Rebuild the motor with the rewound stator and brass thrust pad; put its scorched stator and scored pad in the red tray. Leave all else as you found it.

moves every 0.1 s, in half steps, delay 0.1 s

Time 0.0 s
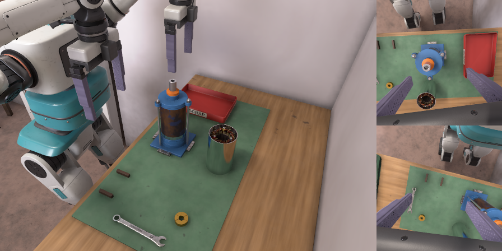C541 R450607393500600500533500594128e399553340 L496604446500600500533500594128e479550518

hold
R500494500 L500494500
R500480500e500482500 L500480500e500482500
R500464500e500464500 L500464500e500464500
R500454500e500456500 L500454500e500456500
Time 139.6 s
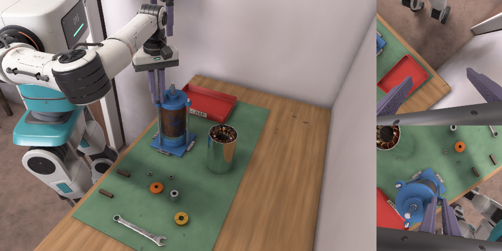C541 R478632430500600500406500466012e454568359 L474613532500600500449500586128e422552586

R500500500500492500500
R500500500500454500500
R500500500500412500500
R500500500500394500500
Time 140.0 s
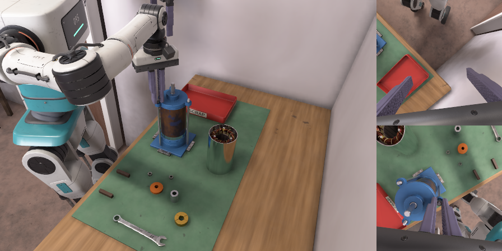C541 R478632430500600500412500452012e454568359 L474613532500600500449500586128e422552586

R500500500500390500500
R500500500500390500500
R500500500500390500500e500504498
R500500500500390500500
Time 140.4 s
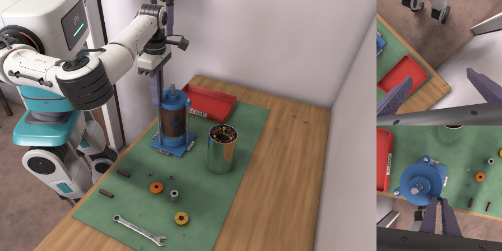C541 R478632430500600500476500403012e454571359 L474613532500600500449500586128e422552586

R500500500500390500500
R500500500500390500500
R500500500500390500500
R500500500500390500500
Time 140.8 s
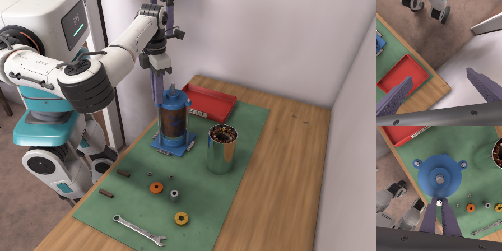C541 R478632430500600500556500417012e455573359 L474613532500600500449500586128e422552586

R500500498500390500500
R500500498500390500500e500502500
R500500498500392500500
R502500498500392500500
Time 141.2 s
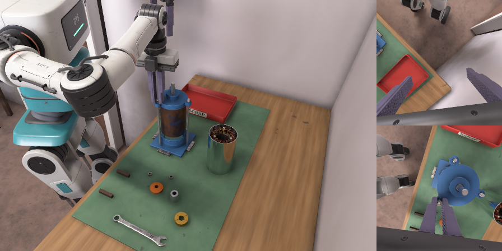C541 R478632430500600500599500486012e455575359 L474613533500600500449500586128e422552586

R502500498498390500500
R502500498500390500500
R502500498500390500500
R502500498500390498500
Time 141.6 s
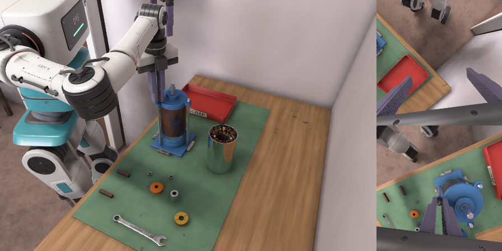C541 R478632430500600500577500564012e455577360 L474613533500600500449500586128e422552586

R502500500500390498500e500502500
R502500500498390500500
R502500500500390500500
R502500500500390498500
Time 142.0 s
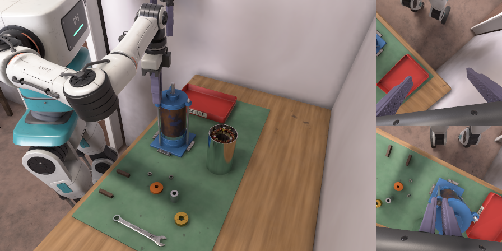C541 R478632430500600500504500600012e456578360 L474613532500600500449500586128e422552586

R502500500500398498510
R502500500500436500500
hold
hold
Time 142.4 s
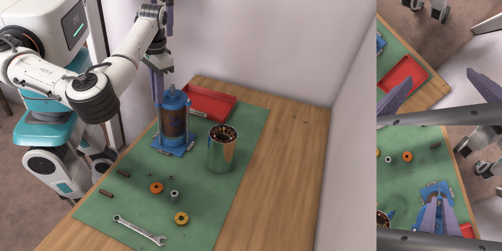C541 R478631430500600500439500579022e456580360 L474613532500600500449500586128e422552586

hold
hold
R500500500500544500500e498488498
R500500500500590500500
R500500500500604500500
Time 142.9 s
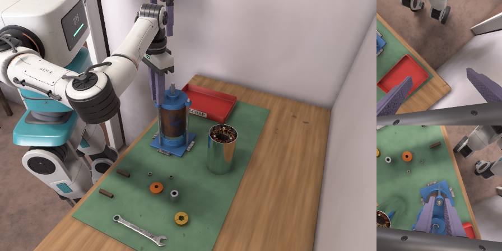C541 R479632430500600500449500586022e456579360 L474613532500600500449500586128e422552586

R500500500500604500500
R500500500500606500500
R500500500500606500500
R500500500500606500500
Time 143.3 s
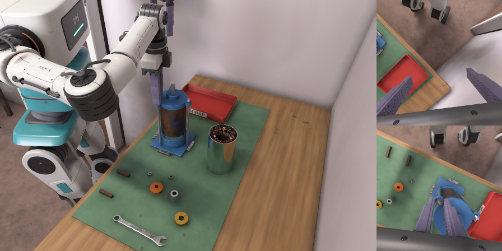C541 R479632430500600500527500596022e456578360 L474613532500600500449500586128e422552586

R500500500500606500500
R500500500500606500500e496488494
R500500500500606498500
R500498500500606498500
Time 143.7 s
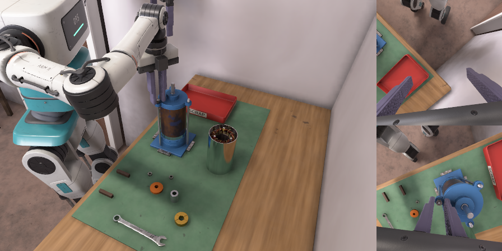C541 R479632430500600500588500547022e455576360 L474613532500600500449500586128e422552586

R500500500500604500500
R500500500502604500500
R500500500502606500500
R498500500500606500500e498486500
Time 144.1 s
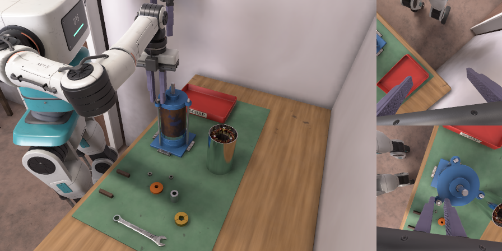C541 R479632430500600500595500470022e455575359 L474613532500600500449500586128e422552586

R500500500500606500500
R500500500500606500500
R500500500500606500500
R500500500500606500500
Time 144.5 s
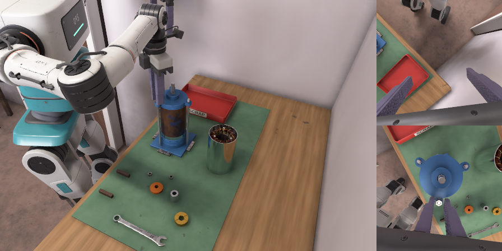C541 R478632430500600500544500410022e455573359 L474613532500600500449500586128e422552586

R500500500500604500500
R500500500500604500500e498486502
R500500500500606500500
R500500500500606500500
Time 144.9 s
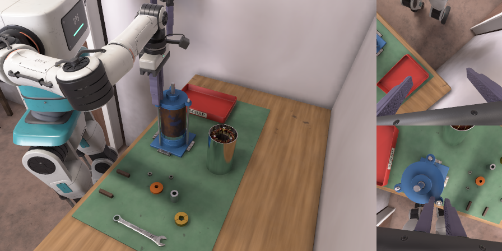C541 R478632430500600500466500406022e454571359 L474613532500600500449500586128e422552586

R500500500500606500500
R500498500500606500500
R500500500500598500500e498484504
R500500500500560500500
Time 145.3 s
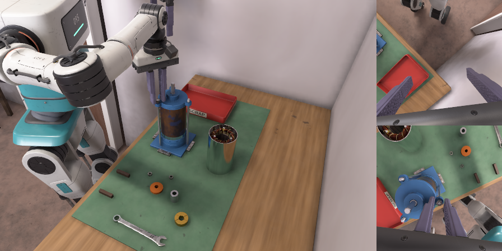C541 R478631430500600500408500460022e454569359 L474613532500600500449500586128e422552586

R500500500500522500500
hold
R500500500500498500478
R500500500500498500500
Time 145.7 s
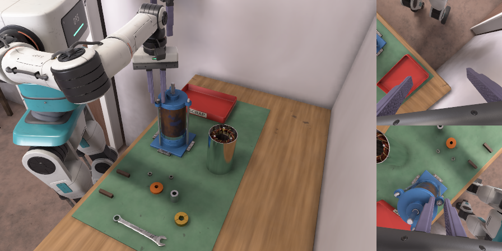C541 R479632430500600500401500487022e453567359 L474613532500600500449500586128e422552586

hold
hold
hold
hold
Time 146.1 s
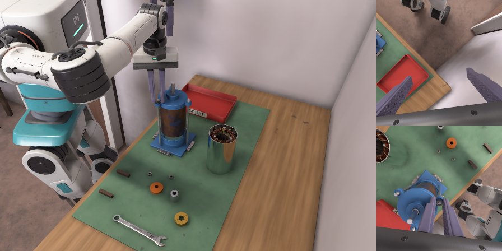C541 R478632430500600500401500486012e453567359 L474613532500600500449500586128e422552586

R500500500500492500500
R500500500500454500500
R500500500500412500500
R500500500500394500500
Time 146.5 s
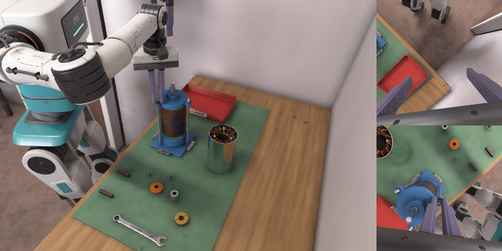C541 R478632430500600500404500471012e454568359 L474613532500600500449500586128e422552586

R500500500500390500500
R500500500500390500500
R500500500500390500500e500504498
R500500500500390500500
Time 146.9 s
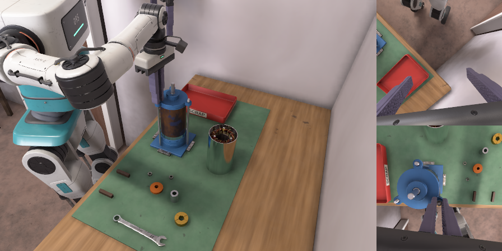C541 R478631430500600500456500410012e454571359 L474613532500600500449500586128e422552586

R500500500500390500500
R500500500500390500500
R500500500500390500500
R500500500500390500500
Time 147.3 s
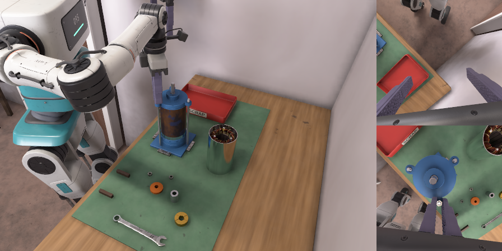C541 R478631430500600500538500407012e455573359 L474613532500600500449500586128e422552586

R500500498500390500500
R500500498500390500500e500502500
R500500498500392500500
R500500498500392500500
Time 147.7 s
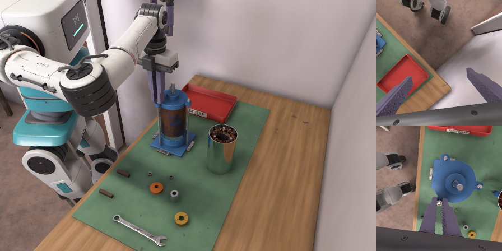C541 R478631430500600500594500466012e455574359 L474613533500600500449500586128e422552586

R502500498498390500500
R502500498498390500500
R502500498500390500500
R502500498500390500500
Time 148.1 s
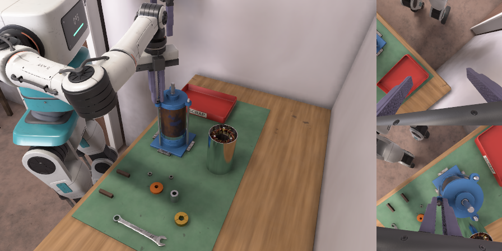C541 R478631430500600500588500547012e455577360 L474613533500600500449500586128e422552586

R502500498500390500500e500502500
R502500498500390498500
R502500500500398498500
R502500500498438500500
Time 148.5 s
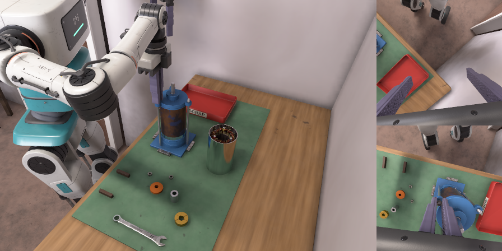C541 R478631430500600500524500597012e455578360 L474613533500600500449500586128e422552586

R502500500498478500500
hold
hold
R502494500
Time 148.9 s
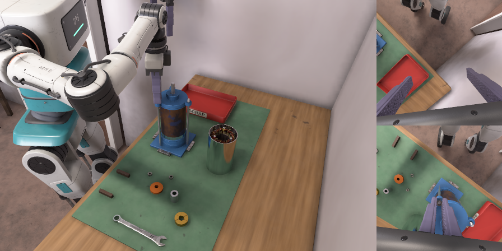C541 R478631430500600499496501600012e456579360 L474613532500600500449500586128e422552586

R502488500
R502486500
R500486500
hold
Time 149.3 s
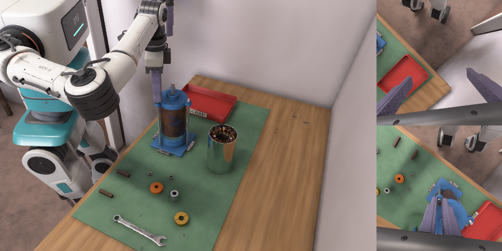C541 R479629430500600500496501600012e456578360 L474613532500600500449500586128e422552586

R500498500
hold
hold
R500480498500504500500e496476498
R502464494500508500500e492458496
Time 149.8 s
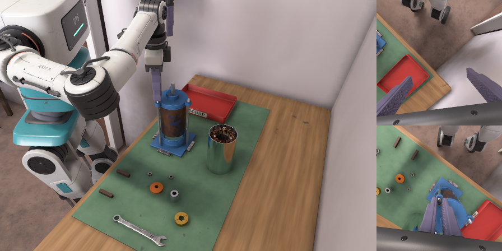C541 R479628430500600500496500600012e456577360 L474613532500600500449500586128e422552586

R507478488500518500500e490472490
R513500479502530500500
R517510475500536500500
R517512473500536500500
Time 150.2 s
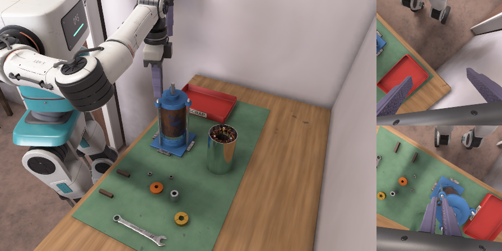C541 R480624427500600500510500599012e454572358 L474613533500600500449500586128e422552586

R515512475500536500500
R515512475500536500500
R515514475500536500500
R515518475500536500500
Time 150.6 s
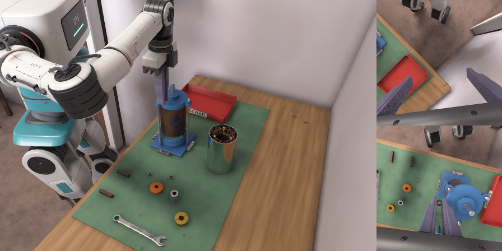C541 R484627422500600500537500593012e452573355 L474613532500600500449500586128e422552586

R515526475500536500500
R515534475500536500500
R515540475500534498500
R515544475500534498500
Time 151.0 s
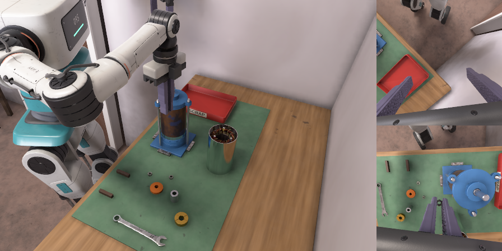C541 R487632416500600500562500579012e450576352 L474613532500600500449500586128e422552586

R515546475500536500500
R515546475500536500500e492510490
R515548475500536500500
R517546475500536500500
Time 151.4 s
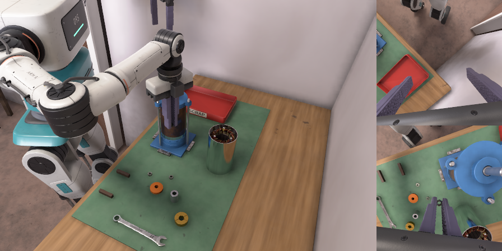C541 R490643411500600500581500559012e447580349 L474613532500600500449500586128e422552586

R517548475500536500500e494528490
R515548475500536498500e492528492
R515548475500536498500
R515546475500536500500
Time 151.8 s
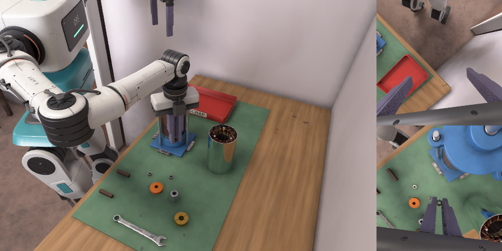C541 R494653405500600500594500534012e446585348 L474613532500600500449500586128e422553586

R515548475500536500500
R517548475500534498500
R515546475500534498500
R515546475500536500500
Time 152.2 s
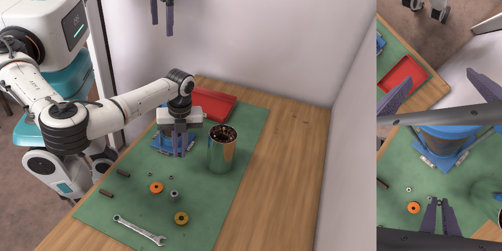C541 R497664400500600500600500508012e445589347 L474613532500600500449500586128e422553586

R515548475500536500500
R515548475500536500500
R515546477500534498500
R513542479500530498500
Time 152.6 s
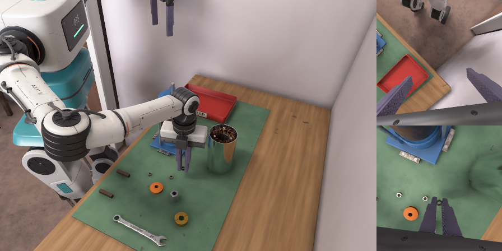C541 R501674394500600500598500480012e444593347 L474613532500600500449500586128e422553586

R507538488500518500500
R504532494500508500514
R502518498
hold
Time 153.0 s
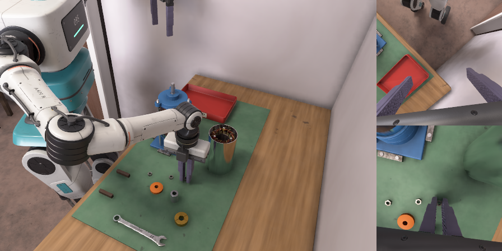C541 R503683391500600500594500465012e444597348 L474613532500600500449500586128e422553586

R500500500
hold
hold
R500478502500502500500
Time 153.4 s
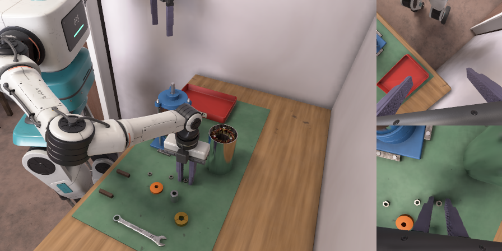C541 R503684391500600500594500465026e444597348 L474613532500600500449500586128e422553586

R498452508500504500508
R495428520500506500500
R491416532500510500515
R490408539500514500500
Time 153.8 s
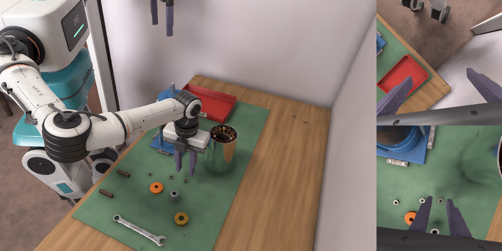C541 R502672394500600500592500461041e444594347 L474613532500600500449500586128e422553586

R490408540500514500507
R490408540500514502500e515460511
R490408540500514502507
R490408540500516500500
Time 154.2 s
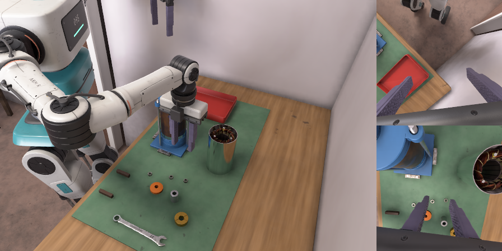C541 R500651403501600500587500451055e447586348 L474613532500600500449500586128e422552586

R490410540500516500505
R488410545500516502500
R488412549500516502500
R486418555500518500500
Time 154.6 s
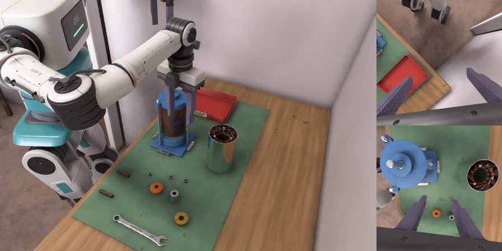C541 R497631412500600500580500441060e451578353 L474613532500600500449500586128e422552586

R483428563500524500500e522446543
R479448577500528502500e522442551
R478472585500530500500e525458557
R481506577500528500500
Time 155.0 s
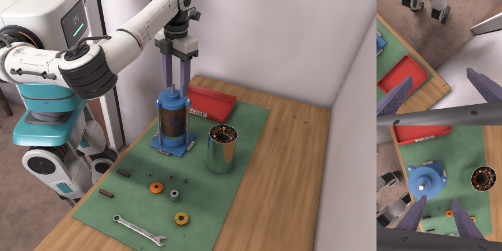C541 R493617428500600500568500427060e456567363 L474613532500600500449500586128e422552586

R487536559502522500500
R493554532502512500500
R498560510
R498552502
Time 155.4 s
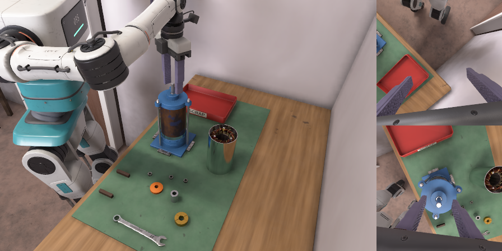C541 R490625438500600500557499418060e460567371 L474613532500600500449500586128e422552586

R500538500500500500500
R500520500
hold
hold
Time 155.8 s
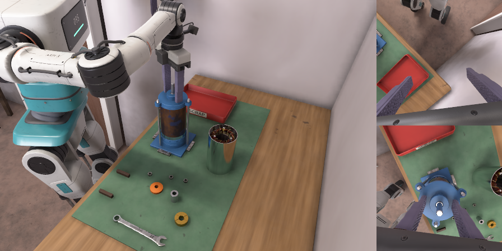C541 R490632439500600500557499418060e460571370 L474613532500600500449500586128e422552586

R500500498500500500460
R500500500500500500460
R500500500500500500460
hold
R500500500500500500460
R500500500500500500490
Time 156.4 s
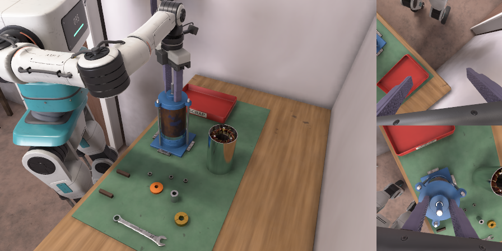C541 R490632438500600500557499418043e460571370 L474613532500600500449500586128e422552586

R500500500500500500490
R500500500500500500490
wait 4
R500484500
R500466500
R500446500
R500430502
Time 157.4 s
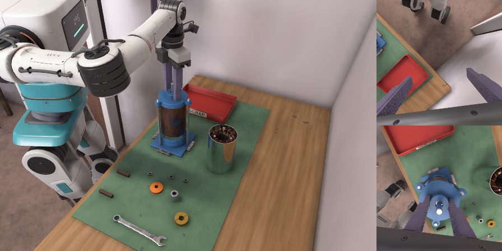C541 R490630438500600499557500418043e460570370 L474613532500600500449500586128e422552586

R500424502
R502428496
R513442471
R524458445e479476471
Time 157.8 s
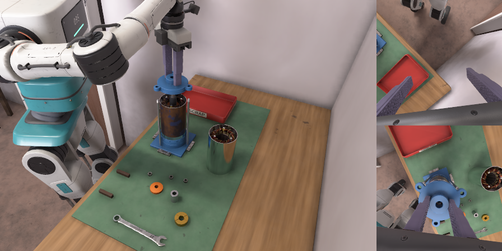C541 R491615438500600499557499418043e459564372 L474613533500600500449500586128e422552586

R535478422e470478457
R540494410e472496453
R540514408e476512455
R538530412e480522459
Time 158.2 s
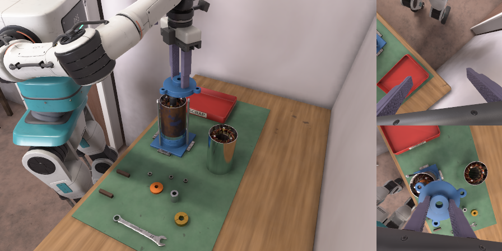C541 R498611422500600500557500418043e454561364 L474613532500600500449500586128e422552586

R536542416e482528463
R536550420e485528469
R535554422e485528473
R535552422e487530477
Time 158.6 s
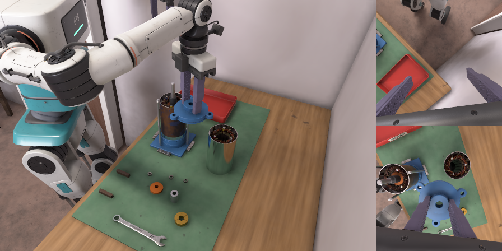C541 R506621404500600500557500418043e450567355 L474613532500600500449500586128e422552586

R535552422e487524481
R533554424
R529562433
R525572441
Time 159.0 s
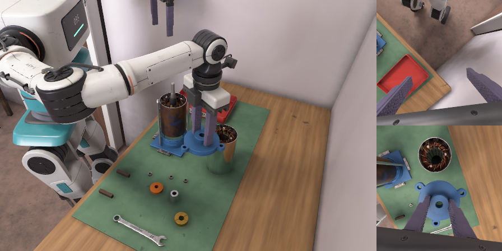C541 R514634386500600500557500418043e448573351 L474613532500600500449500586128e422552586

R520582455
R516588465
R513592469
R513592471
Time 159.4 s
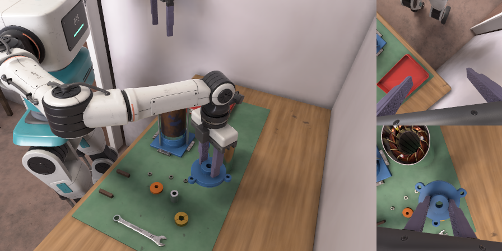C541 R519653375500600500557500418043e448581350 L474613532500600500449500586128e422552586

R513586473
R511576477
R507556486
R504538496500500500517
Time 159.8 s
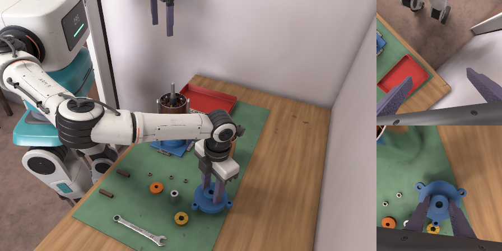C541 R522674369500600500557500418043e450591353 L474613532500600500449500586128e422552586

R502516500
R500500502
hold
hold
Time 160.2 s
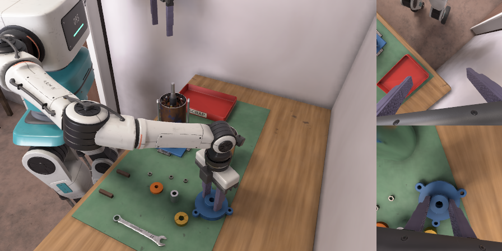C541 R523679368500600500557500418051e451593354 L474613532500600500449500586128e422552586

hold
hold
hold
R498478500
R498454502500502500497
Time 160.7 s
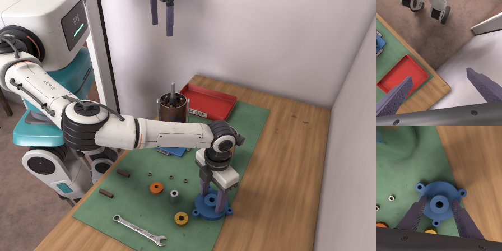C541 R522679368500600500557500418060e451593354 L474613532500600500449500586128e422552586

R493436518500506500500
R484428537500512500500
R474426553500518500497
R469428565500524502492
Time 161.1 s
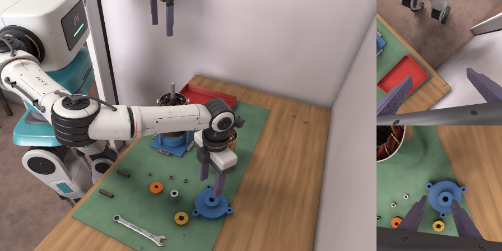C541 R520664374501600500552499414054e449587351 L474613532500600500449500586128e422552586

R469432569500526502500
R469432571500524502496
R467432572502524502500
R467432572502526500496
